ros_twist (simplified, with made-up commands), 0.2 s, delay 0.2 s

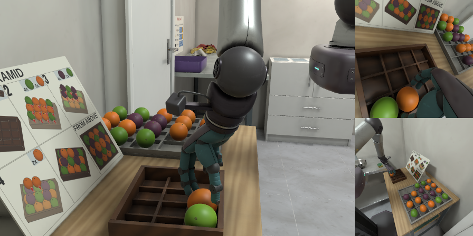R 372 323 899, -14 16 -98, 64 -74 -21, 61, tips 15 9 124, 24 85 125, 6 84 125, -10 40 63, -21 39 58. Base. Camera 306 929 1205, 18 -95 -27, -98 -19 1

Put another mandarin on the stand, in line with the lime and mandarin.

twist: {linear: {x: 0.068, y: -0.225, z: 0.026}, angular: {x: -0.08, y: -0.08, z: 0.00}}
gripper: {position: 0.066}
thumb: {thumb_x: 0.000, thumb_y: 0.000, thumb_z: 0.000}
index: {index_x: 0.000, index_y: 0.000, index_z: 0.000}
middle: {middle_x: 0.000, middle_y: 0.000, middle_z: 0.000}
ring: {ring_x: 0.000, ring_y: 0.000, ring_z: 0.007}
little: {little_x: 0.000, little_y: 0.000, little_z: 0.000}
cmd_vel: {linear: {x: 0.000, y: 0.000}, angular: {z: 0.00}}
